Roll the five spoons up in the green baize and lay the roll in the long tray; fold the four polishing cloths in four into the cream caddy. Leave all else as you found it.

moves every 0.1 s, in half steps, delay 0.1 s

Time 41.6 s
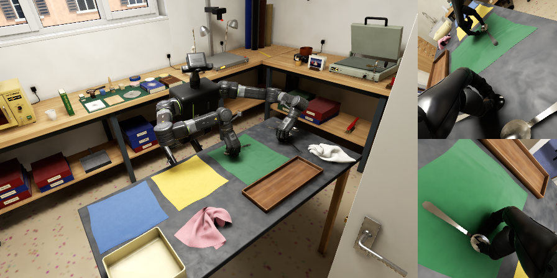C533 R517697525480594527556534424026t515526624i523567625m506567625r490540566l479539560e438650505 L591699552500600500583500555000t515463623i523449624m506449624r490460564l479461557e595667635

Lt501486495i499506498r500500497l501500497
hold
Lr500500497
Lr500500497l500500498
hold
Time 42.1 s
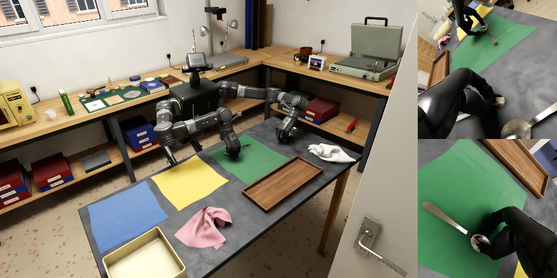C533 R517697525480594527556534424026t515526624i523567625m506567625r490540566l479539560e438650505 L591699552500600500583500555000t516462623i523449624m507449624r491460561l480461555e595667634

R498496499 Lr499499497l500499498
R498492499 L497498501
R501488498 L497496501
R501486498 L497492501r500499499l500499499
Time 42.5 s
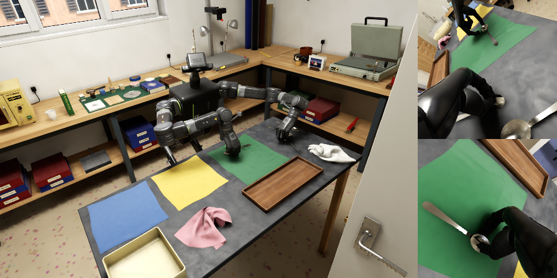C533 R517696525480594527556534424026t515526624i523567625m506567625r490540566l479539560e438650505 L591699552500600500583500555000t515462623i523449624m507449624r490460558l479460552e595667634

R501484498 L497490501t501490496i499504498m499505497
R499480497 L496486500t501492498i499503499m499504498r500499499
R496478499 L496482500r500499499l500499499
R493474497499500497500 L496476500
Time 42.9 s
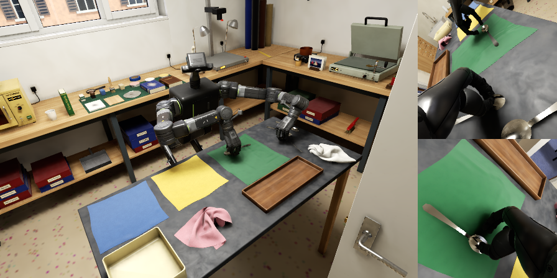C533 R518694524480594527556534424026t515526624i523567625m506567625r490540566l479539560e438648506 L591698552500600500583500555000t515462623i523449624m506450624r490459557l479459552e595666634

R489472496497500497500 L496474500500498500500t500491497i499505498m500504499r500499499
R481470493495500496500 L492472499500494500500
R472472489495500496500 L485470499500490500500
R457474484493500495500 L477466498500484500500
